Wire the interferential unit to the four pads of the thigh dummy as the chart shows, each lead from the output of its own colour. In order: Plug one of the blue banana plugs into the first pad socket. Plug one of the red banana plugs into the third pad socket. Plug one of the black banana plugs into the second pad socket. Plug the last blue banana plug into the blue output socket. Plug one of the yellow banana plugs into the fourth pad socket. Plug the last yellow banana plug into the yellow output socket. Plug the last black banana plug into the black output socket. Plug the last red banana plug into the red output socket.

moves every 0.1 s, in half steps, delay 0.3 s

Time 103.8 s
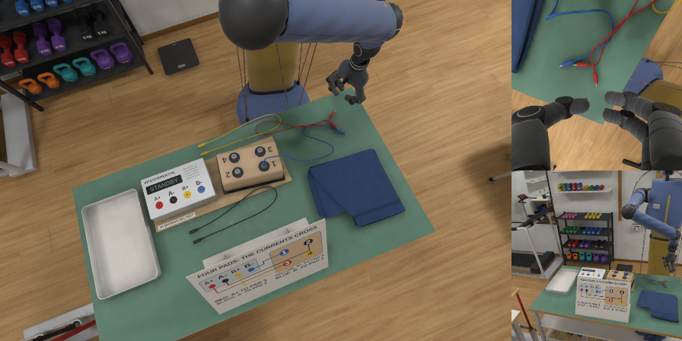C573 R577734396500600501426500567021t500477659i515521660m485521660e498593353

hold
R502496501500500500500
hold
hold
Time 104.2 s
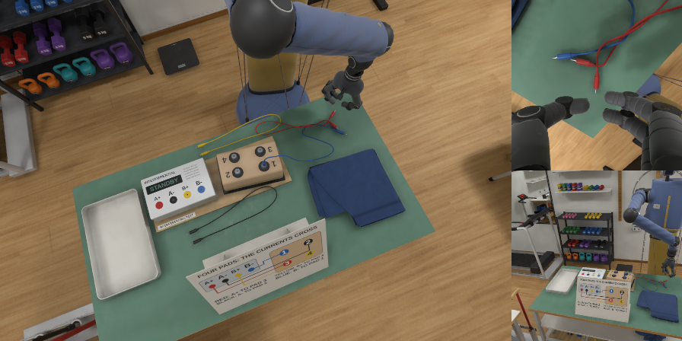C573 R576743396500600500420500559021t500477659i515521660m485521660e499597353

R498508495
R491522486
R482542476
R478554470
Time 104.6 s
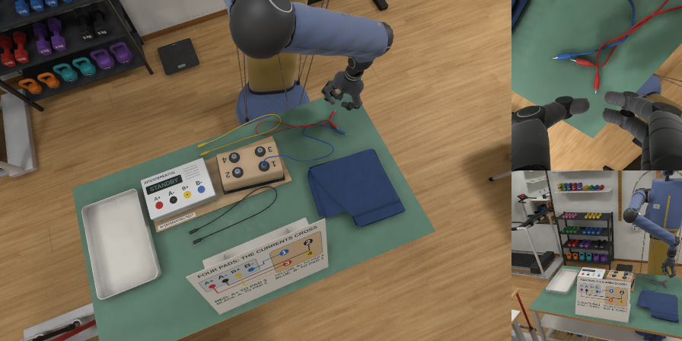C573 R576744396500600500419500559021t500477659i515521660m485521660e499597353

R482554476e483530500
R490546487
R497536497
R501528503
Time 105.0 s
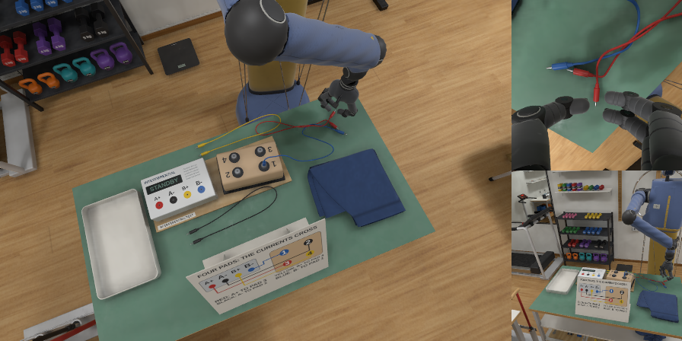C573 R573753390500600500419500559021t500477659i515521660m485520660e495603353

R503516503e487528501
R501508503e483526500
Re487518499
R499504502
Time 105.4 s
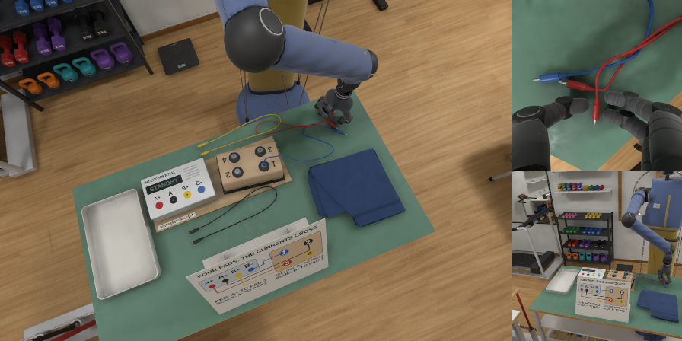C573 R572760389500600500419500559021t500478659i515521660m485521660e494609353

hold
Rm500501501
hold
hold
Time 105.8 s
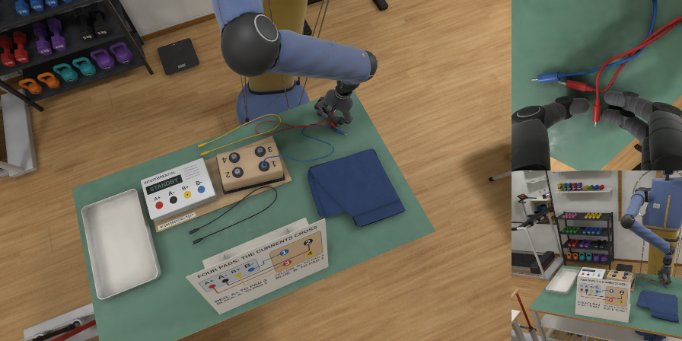C573 R572761389500600500419500559020t500478658i515521660m485520660e493611353

Rt500504501i500497501m500497501
Rt500505501i500496501m500496501
Ri500496500m500495500
Rt500503500i500495500m500495500
Rt500503500i500495500m500495500
Rm500496500
